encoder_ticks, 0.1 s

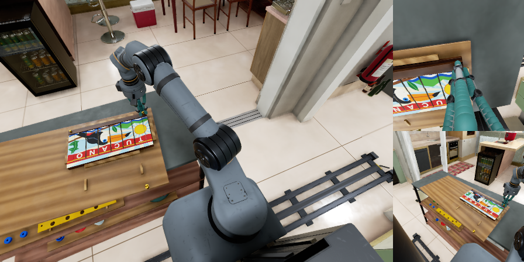R joints 4 -24 58 64 -19 68 -29, 670 152 59, 1 0 -100, 50 -86 1, 16. Torso joints 825. Base. Camera 6 140 767, 52 -22 -82, -39 -92 0
2094,1775,2705,2771,1831,2824,1719,16,825,0,0,2048

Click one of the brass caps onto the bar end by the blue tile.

2094,1775,2705,2771,1831,2824,1719,32,825,0,0,2048
